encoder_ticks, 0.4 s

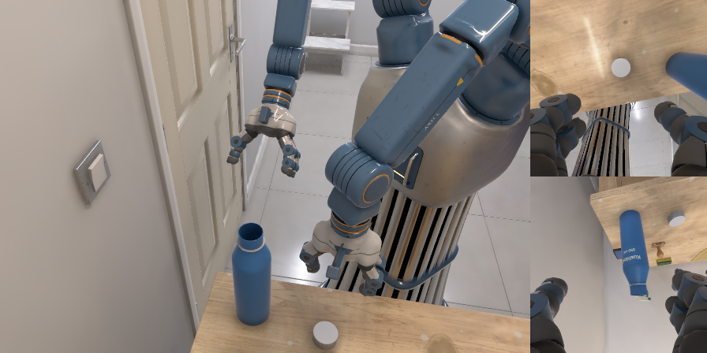R joints -13 46 -14 119 -36 -28 -80, 538 -44 264, 59 44 -67, -52 85 10, 104, tips 0 -64 116, 15 63 117, -15 63 117. L joints -1 55 -13 80 -13 44 128, 561 232 213, 0 0 -100, 58 -82 0, 72, tips 0 48 116, 15 -46 117, -15 -46 117. Torso joints 423. Camera 923 526 811, -43 -62 -65, -82 57 0
1897,2567,1891,3407,1635,1730,1137,104,0,-64,116,15,63,117,-15,63,117,2040,2674,1898,2960,1894,2551,3506,72,0,48,116,15,-46,117,-15,-46,117,423

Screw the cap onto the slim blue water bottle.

1954,2764,1912,3294,1606,1489,1027,104,0,-64,116,15,63,117,-15,63,117,2063,2804,1876,2876,1934,2494,3603,72,0,48,116,15,-47,117,-15,-47,117,423
